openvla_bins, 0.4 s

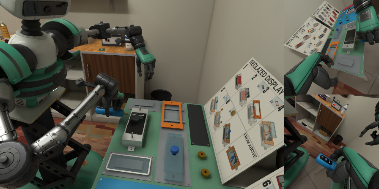R -142 73 808, -12 85 52, 12 -50 86, 26, tips 15 26 123, 23 68 125, 6 68 125, -9 34 87, -21 39 94. L 8 -92 929, 0 87 50, -59 -41 70, 42, tips 15 -18 124, 24 -75 125, 6 -76 125, -10 -40 66, -21 -39 60. Base. Camera 513, 1 -86 -51

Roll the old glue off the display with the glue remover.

128 127 129 128 128 128 30 128 128 128 128 128 128 128 128 128 128 128 128 128 128 128 128 128 128 128 128 128 113 128 128 128 128 128 128 128 128 128 128 128 128 128 128 128 128 128 128
